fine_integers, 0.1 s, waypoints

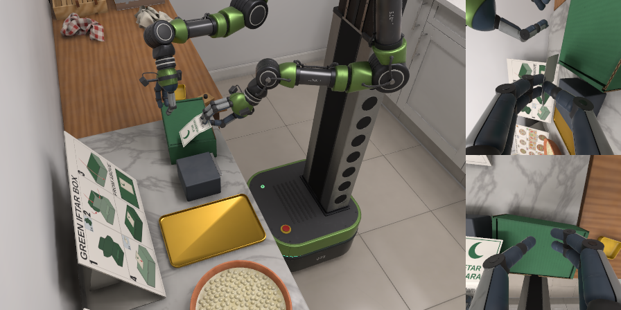R 589 -13 977, 13 -4 -99, 15 -99 6, 23, tips 0 -21 146, 12 20 146, -12 20 146. L 489 114 994, 95 -7 -30, -30 2 -95, 0, tips 0 6 144, 12 -5 146, -12 -6 146. Base. Camera 753 1055 1837, -24 -65 -72, -94 35 0
58869,-1295,97671,30728,2412,2008,2337,0,-2075,14557,1151,1975,14628,-1152,1970,14631,48898,11384,99406,-13904,14955,-10929,0,0,629,14398,1152,-536,14583,-1152,-568,14604,0,0,0

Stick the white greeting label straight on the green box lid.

58844,-1321,97676,30748,2292,2045,2362,0,-2081,14553,1152,2012,14638,-1152,2021,14623,49857,5377,99200,-13787,14816,-10970,0,0,-955,13602,1151,765,13932,-1152,759,13942,-19,-8,-4
